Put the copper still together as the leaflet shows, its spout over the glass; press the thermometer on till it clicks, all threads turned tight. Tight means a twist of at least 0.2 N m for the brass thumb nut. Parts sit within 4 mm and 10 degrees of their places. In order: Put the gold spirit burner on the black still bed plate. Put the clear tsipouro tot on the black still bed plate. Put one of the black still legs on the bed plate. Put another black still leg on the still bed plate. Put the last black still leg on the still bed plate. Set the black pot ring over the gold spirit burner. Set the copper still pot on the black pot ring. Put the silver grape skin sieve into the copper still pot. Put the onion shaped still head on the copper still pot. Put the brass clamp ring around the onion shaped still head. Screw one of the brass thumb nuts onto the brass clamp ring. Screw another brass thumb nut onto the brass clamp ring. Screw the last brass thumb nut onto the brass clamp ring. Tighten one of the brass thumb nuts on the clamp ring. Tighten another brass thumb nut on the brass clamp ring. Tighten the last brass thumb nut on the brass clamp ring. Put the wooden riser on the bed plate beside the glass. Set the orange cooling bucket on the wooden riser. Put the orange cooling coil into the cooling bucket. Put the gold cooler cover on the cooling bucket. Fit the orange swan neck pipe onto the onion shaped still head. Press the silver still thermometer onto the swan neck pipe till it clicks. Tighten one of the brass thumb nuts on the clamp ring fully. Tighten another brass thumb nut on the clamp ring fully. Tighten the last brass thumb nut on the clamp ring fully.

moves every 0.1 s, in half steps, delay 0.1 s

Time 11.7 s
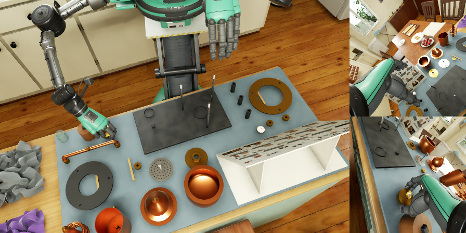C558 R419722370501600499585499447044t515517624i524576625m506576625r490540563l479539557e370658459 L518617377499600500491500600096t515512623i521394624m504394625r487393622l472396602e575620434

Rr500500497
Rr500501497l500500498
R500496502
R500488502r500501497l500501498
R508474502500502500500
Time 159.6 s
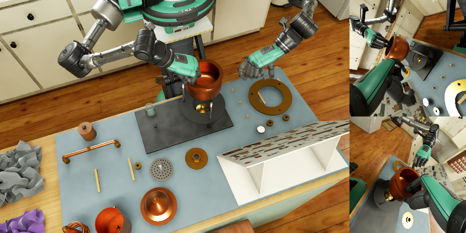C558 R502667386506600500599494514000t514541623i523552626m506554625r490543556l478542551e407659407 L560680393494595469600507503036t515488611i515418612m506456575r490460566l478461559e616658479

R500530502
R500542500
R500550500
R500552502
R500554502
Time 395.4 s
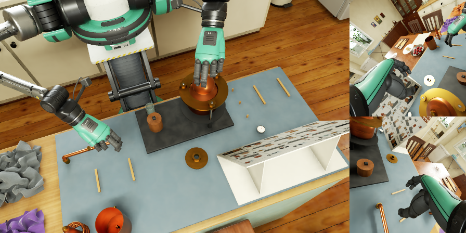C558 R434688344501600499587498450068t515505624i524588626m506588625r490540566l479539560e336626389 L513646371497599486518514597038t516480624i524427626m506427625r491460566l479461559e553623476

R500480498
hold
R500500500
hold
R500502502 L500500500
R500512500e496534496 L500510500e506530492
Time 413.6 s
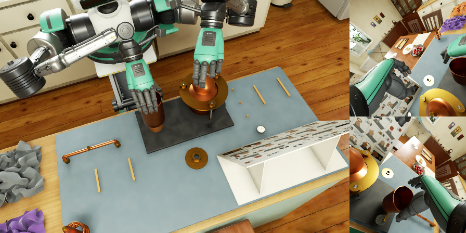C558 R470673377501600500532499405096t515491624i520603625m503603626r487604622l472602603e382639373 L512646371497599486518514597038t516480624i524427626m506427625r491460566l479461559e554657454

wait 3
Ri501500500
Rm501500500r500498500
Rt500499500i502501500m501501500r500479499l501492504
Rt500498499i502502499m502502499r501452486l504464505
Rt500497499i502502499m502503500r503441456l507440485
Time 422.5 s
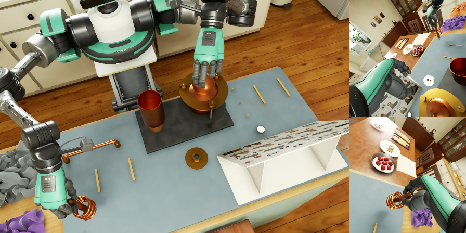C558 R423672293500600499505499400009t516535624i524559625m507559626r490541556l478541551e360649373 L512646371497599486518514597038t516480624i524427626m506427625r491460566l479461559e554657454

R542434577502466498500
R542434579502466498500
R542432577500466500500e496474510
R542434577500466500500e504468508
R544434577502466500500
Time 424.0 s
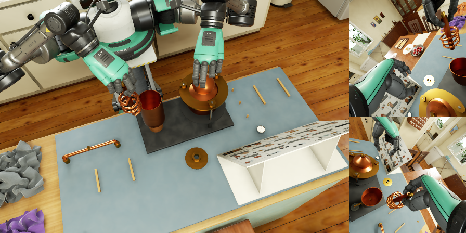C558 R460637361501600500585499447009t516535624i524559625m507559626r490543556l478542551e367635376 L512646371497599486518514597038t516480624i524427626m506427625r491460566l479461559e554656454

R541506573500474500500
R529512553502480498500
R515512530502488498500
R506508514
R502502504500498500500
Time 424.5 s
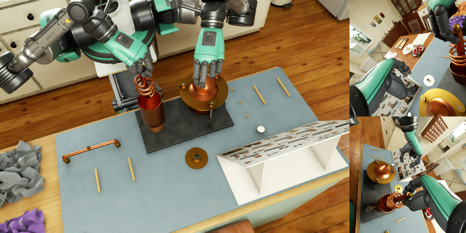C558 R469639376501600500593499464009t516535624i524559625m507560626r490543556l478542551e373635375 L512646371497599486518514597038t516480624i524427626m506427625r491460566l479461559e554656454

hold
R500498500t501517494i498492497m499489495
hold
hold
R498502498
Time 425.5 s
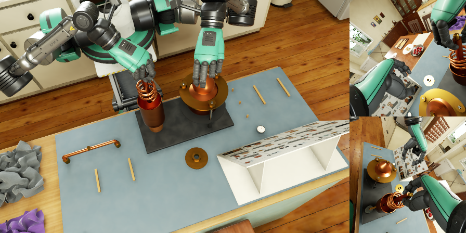C558 R469646375501600500593499464009t516535624i524559625m506559626r490543556l478542551e372638374 L512646371497599486518514597038t516480624i524427626m506427625r491460566l479461559e554656454

R498552502
R500552502
R500550500
R500546500
R500534502
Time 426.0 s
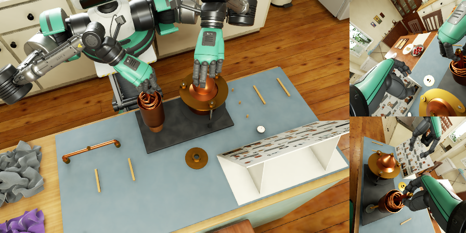C558 R469660375501600500593499464009t516535624i524559625m506559626r490543556l478542551e368645372 L512646371497599486518514597038t516480624i524427626m506427625r491460566l479461559e554656454

R500522502
R500516500
R500516500
R500512500
R500506502e498494502
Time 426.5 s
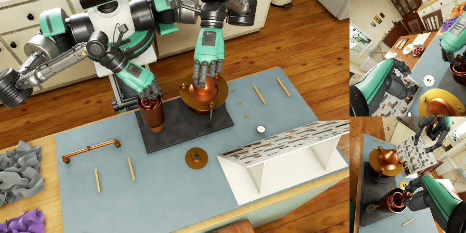C558 R469667375501600500593499464009t516535624i524559625m506559626r490543556l478542551e367648371 L512646371497599486518514597038t516480624i524427626m506427625r491460566l479461559e554656454

hold
hold
hold
R498502500
R498506502
R498510506
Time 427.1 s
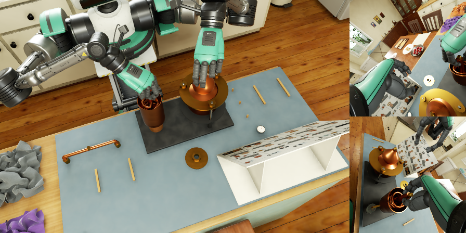C558 R469668375501600500593499464009t516535624i524559625m506559626r490543556l478542551e366648371 L512646371497599486518514597038t516480624i524427626m506427625r491460566l479461559e554656454

R496512506
R496510506
R498508504
hold
hold
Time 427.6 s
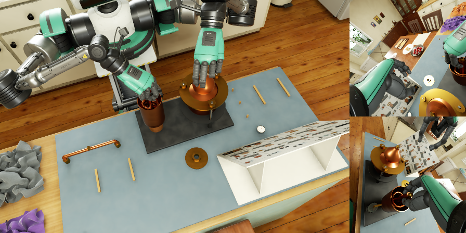C558 R469670376501600500593499464009t516535624i524559625m506559626r490543556l478542551e365649371 L512646371497599486518514597038t516480624i524427626m506427625r491460566l479461559e554656454

hold
Rt500513496i499494498m500492496
Rt500504499i500498499m500497499
Rt500499500i500501500m500501500
Rt500499500i500502500m500501500
Rt500499500i500502500m500502500
Rt500498500i500502500m500502500
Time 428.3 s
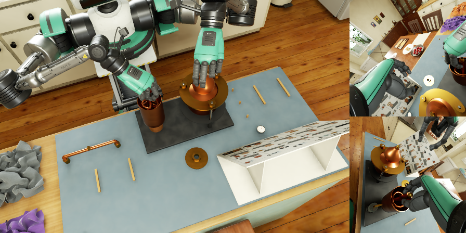C558 R469671376501600500593499464013t516532625i524560625m506561626r490543556l478542551e365649371 L512646371497599486518514597038t516480624i524427626m506427625r491460566l479461559e554656454

Rt500494500i500506500m500506500r500499501l500499501
Rt500492499i499509500m500509499r500499502
Ri499507500m500507499r500498506l501498505
Ri500503500m500503500r500499504l501499503
Rr500497504l501499506
Rr500499505
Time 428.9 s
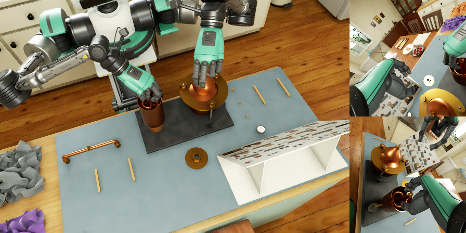C558 R469671376501600500593499464030t515524624i524569625m506570625r490541560l478540555e365649371 L512646371497599486518514597038t516480624i524427626m506427625r491460566l479461559e554656454

Rl500499504
Rr500501503l500500502
hold
Rr500500501
R500488502 L512500504
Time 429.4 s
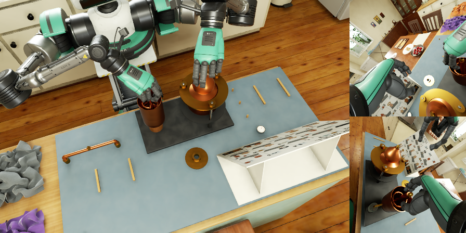C558 R469671376501600500593499464030t515524624i524569625m506569626r490540565l478539560e365649371 L512646371497599486518514597038t516480624i524427626m506427625r491460566l479461559e554656454

R500472500 L528500509500496500500
R502450500 L550498517498492500500
R504432496t500496501i500504501m500504500 L570498523500492500500
R518436486500496500500t500491501i500509501m500509500 L579500528500490500500
R533448473500492500500t500491500i500509500m500509500 L578500526500490500500
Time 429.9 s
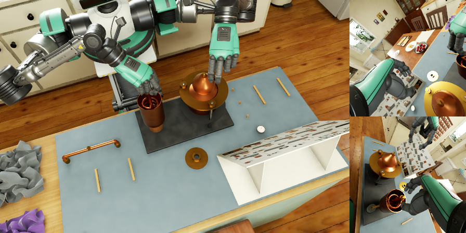C558 R469659376502600500594499465034t515522624i524571626m507571626r490540566l478539560e368645372 L524646375498599486513514598038t516480624i524427626m506427625r491460566l479461559e556658460

R549472455500490500500 L558500519500492500500
R561494443500490500500e556496497 L536500511
R561524443498490500500e554508497 L518500504
R557546449498490500500e544520497 Le500498502
R549570457500490498500
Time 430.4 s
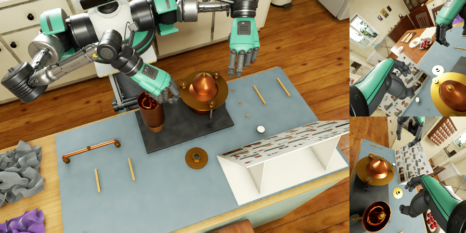C558 R484657363501600500597499474049t515515624i524579625m507579626r490540566l478539560e381643371 L536646379499599486508514599038t516480624i524427626m506427625r491460566l479461559e557659468

R541582463498488498500
R537596467498488498500
R537596467498490498500
R537596467500490500500e528544499
R537596467500490500500e532540503
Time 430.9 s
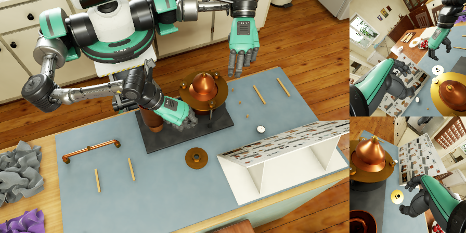C558 R496684352501600500599499485049t515515624i524579625m507579626r490540566l478539560e392657370 L536646378499599486508514599038t516480624i524427626m506427625r491460566l479461559e557659468

R537594469500490498500
R537590469498488498500
R535588471498490500500
R531578473498492500500
R522556480500494498500
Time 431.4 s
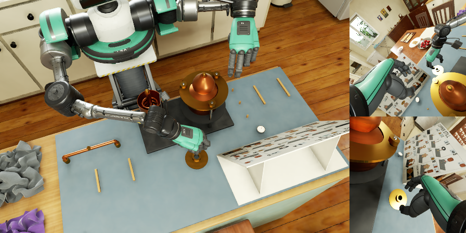C558 R505706344501600500600499494049t515515624i524579625m507579626r490540566l478539560e401667372 L536646378499599486508514599038t516480624i524427626m506427625r491460566l479461559e557659468

R512534488500496498500
R504514494498498500500
hold
hold
R500500500
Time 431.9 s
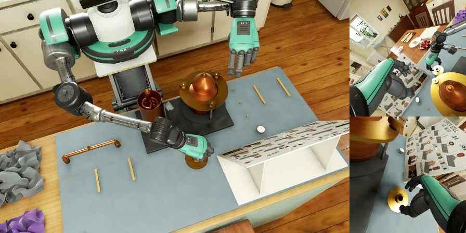C558 R507713342501600500600499497049t515515624i524579625m507579626r490540566l478539560e407671375 L536646378499599486508514599038t516480624i524427626m506427625r491460566l479461559e557659468

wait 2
R500510502
R500524500
R502538500
R502544500502500498500
R500534500
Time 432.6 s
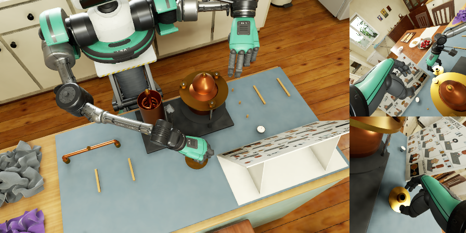C558 R508718342501600500600499496049t515515624i524579625m507579626r490540566l478539560e407674375 L536646378499599486508514599038t516480624i524427626m506427625r491460566l479461559e557659468

R500518500e500502500
R500506502
hold
Rm500501500
hold
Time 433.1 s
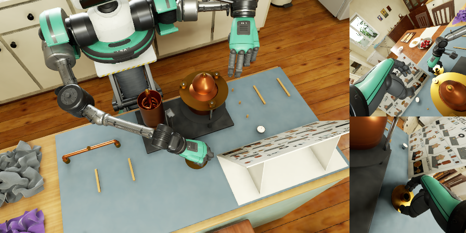C558 R508723342502600501600498496049t515515624i524579625m506579625r490540566l478539560e407675375 L536646378499599486508514599038t516480624i524427626m506427625r491460566l479461559e557659468

Rt500503501i499497500m500497500
Rt500505500i499495500m500495500
Ri500495500
Rt500505500i500495500m500495500
Rt500504500i500495500m500495500
Rt500504500i500495500m500495500
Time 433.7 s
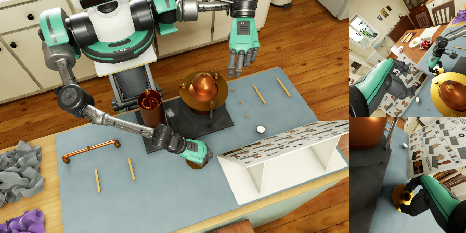C558 R508723342502600501600498496039t515518624i524573625m506573625r490540566l478539560e407675375 L536646378499599486508514599038t516480624i524427626m506427625r491460566l479461559e557659468

Rt500504500i500495500m500495500
Rt500505500i500500499m500495500
Ri500501500m500500499
Rt499505500m500501500
Rt499505500
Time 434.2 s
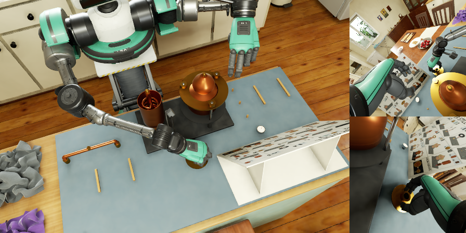C558 R508723342502600501600498496031t516523625i524571625m506569625r490540566l478539560e407675375 L536646379499599486508514599038t516480624i524427626m506427625r491460566l479461559e557659468

Rt499505500
Rt500506500
Rt500506500
Rt500506500
Rt500505500
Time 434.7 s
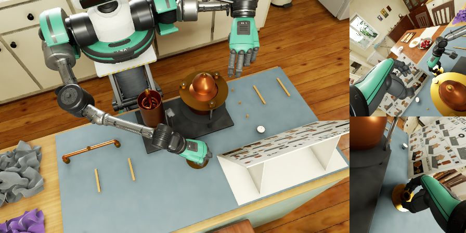C558 R508723342502600501600498496027t515529625i524572626m506570626r490540566l478539560e407675375 L536646379499599486508514599038t516480624i524427626m506427625r491460566l479461559e557659468

Rt500506499
Rt500510497i499493499m500494498r500500499l500500499
Rt502520493i499487497m499488496r500500497l501500497
Rt503527489i498483496m499484494
Rt503527489r500500497
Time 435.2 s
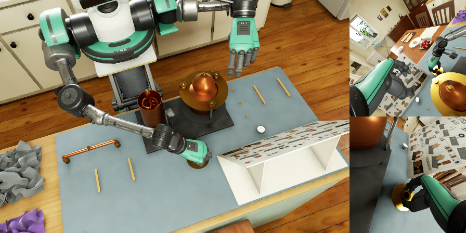C558 R508723342502600501600498496022t515532624i524571626m506569625r490540564l479539558e407675375 L536646378499599486508514599038t516480624i524427626m506427625r491460566l479461559e557659468

Rt503527489i498483496r500500497l501500498
Ri498483495l501500498
Rr500500497l500500498
Rr500500497l500500498
hold
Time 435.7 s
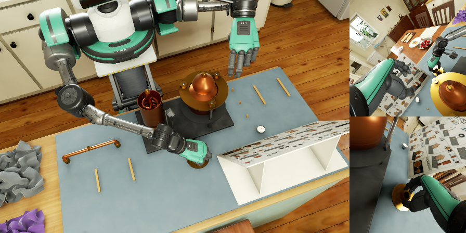C558 R508723342502600501600498496021t515533624i525570626m505567625r490540560l479539555e407675375 L536646379499599486508514599038t516480624i524427626m506427625r491460566l479461559e557659468

R500494498r500501498l500501498
R498484500
R496462504
R490442510r499501499l500501499
R480424518500502500500
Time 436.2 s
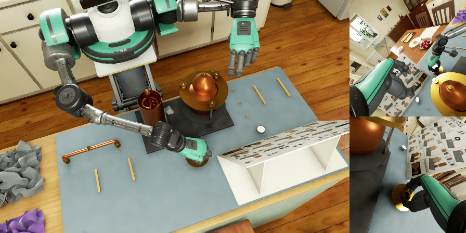C558 R507718342502600501600498496021t514532624i525570626m505567625r490541558l479540552e406674375 L536646378499599486508514599038t516480624i524427626m506427625r491460566l479461559e557659468

R472412523500504500500
R467406527500506500500i497484495r500501499l500501499e456456483
R467402531500506500500e458452487
R465402531502506500500e464454491
R465402531502506500500e468454495
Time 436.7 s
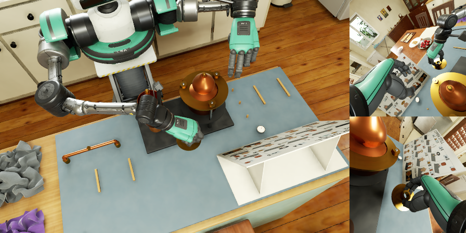C558 R499693349502600500600498492021t514532624i524570625m505567625r490542556l478542551e396664370 L536646378499599486508514599038t516480624i524427626m506427625r491460566l479461559e557659468

R465404533500506502500e470454499
R465404533500504502500e476454502
R465402531502504500500e476454504
R463406531502506500500
R459414535500506500500
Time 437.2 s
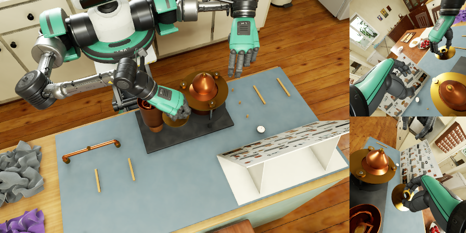C558 R490667358502600500599498487021t514532624i524570625m505567625r490542556l478542551e387651370 L536646378499599486508514599038t516480624i524427626m506427625r491460566l479461559e557659468

R455428539500506500500
R445452549t505527489m500488496r500501499
R437474555502504502500
R439494551502506502500
R449508545e448502503
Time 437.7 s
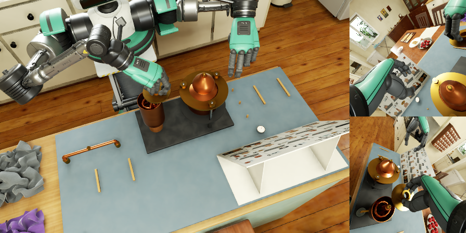C558 R475653370502600500598498482021t515532624i524570625m505567625r490543556l478542551e377645371 L536646378499599486508514599038t516480624i524427626m506427625r491460566l479461559e557659468

R467512531500502500500
R484512516
hold
R500502502
hold
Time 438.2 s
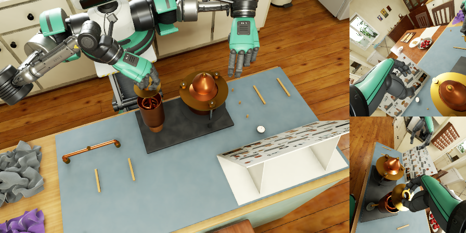C558 R469656376502600500598498480021t516532624i524570625m505567625r490543556l478542551e368645372 L536646378499599486508514599038t516480624i524427626m506427625r491460566l479461559e557659468

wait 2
R498502500502500500500
R496504500
R494508500502500502500
R494512500502500502500t503528488i497483495m501489496
R496516500
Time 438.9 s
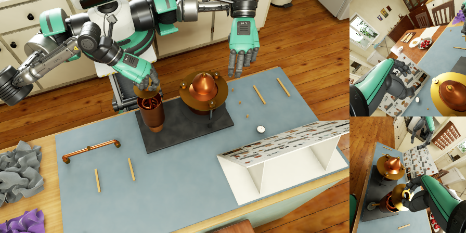C558 R468657376501600501598499480021t516532624i524570625m505567625r490543556l478542551e368646371 L536646378499599486508514599038t516480624i524427626m506427625r491460566l479461559e557659468

R498518500
R498516500
R500510500
R500504502
hold
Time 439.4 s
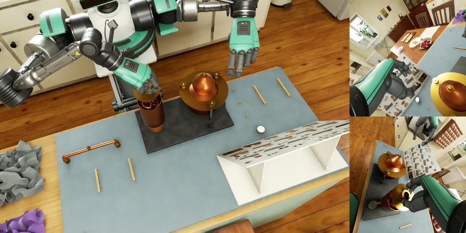C558 R468661376501600502598499480021t515532624i524570625m506567625r490543556l478542551e367648371 L536646378499599486508514599038t516480624i524427626m506427625r491460566l479461559e557659468

hold
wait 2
R500500500498500500500
R500504500496500500500
R500508500
R500516500
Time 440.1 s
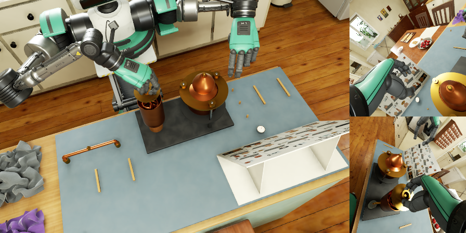C558 R468662376501600500598499480021t515532624i524570625m506567625r490543556l478542551e367649371 L536646378499599486508514599038t516480624i524427626m506427625r491460566l479461559e557659468

R500528500
R498536500
R500536500
R500532500
R500522498
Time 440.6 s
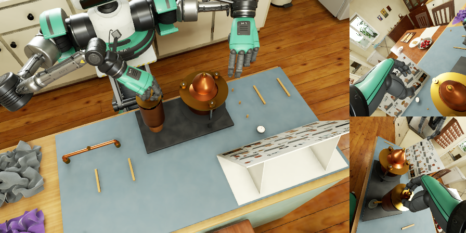C558 R468671376501600500598499480021t515532624i524570625m506567625r490543556l478542551e365653371 L536646378499599486508514599038t516480624i524427626m506427625r491460566l479461559e557659468

R500512498
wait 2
R500500500t502521493i498487497m500491497
Rt500507498i499496499m500497499
Rt500499500i500501500m500501500
Rt500499500i500501500
Rt500499500i500502500m500502500
Rt500498500i500502500m500502500
Rt500493500i500505500m500506500r500499502l500499501
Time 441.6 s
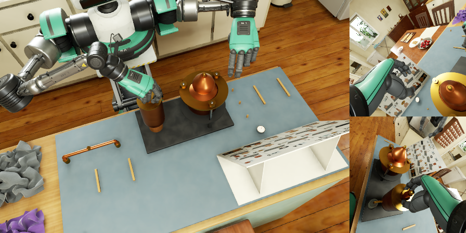C558 R468673375501600500598499480026t516530625i524572626m506570625r490543556l478542551e364654371 L536646378499599486508514599038t516480624i524427626m506427625r491460566l479461559e557659468

Rt500485500i500508500m500509500l500500503
Rt500484499i500505500m500506500r500500505l500499504
Rt499486499i499501500m500502500r500499504l501498506
Rt499495499i499497500r500499507
Rt500502500l500499502
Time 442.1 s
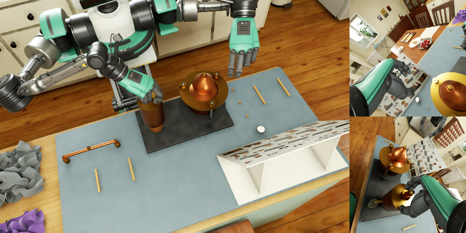C558 R468673375501600500598499480050t515513624i524579626m506577625r490541561l478540556e364654371 L536646378499599486508514599038t516480624i524427626m506427625r491460566l479461559e557659468

Rt500505501i500498500r500499504l500500502
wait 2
Rt500501500
Rl501499501
R500498500 L502498500
R500488500 L512498504500498500500
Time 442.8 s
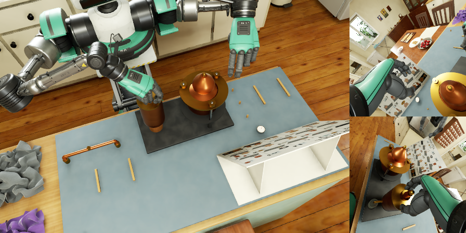C558 R468673375501600500598499480044t515517625i524577626m506577625r490540566l479539560e364654371 L536646378499599486508514599038t516480624i524427626m506427625r491460566l479461559e557659468

R500472500t500503500i500496500m500497500e506480502 L526500509500496500500
R498448500t500506499i500496499m500497499e506468504 L550500517500492500500
R492432498498504500500t502524495i499488498m499489497r500501498l500501498 L570500525500490500500
R478436494498512500500t500503500i500498500m500498500r500501500l500500499 L575500528500490500500
R462454485500520500500t501517496i499491499m500490498r500500499l500500498 L574500525502490500500
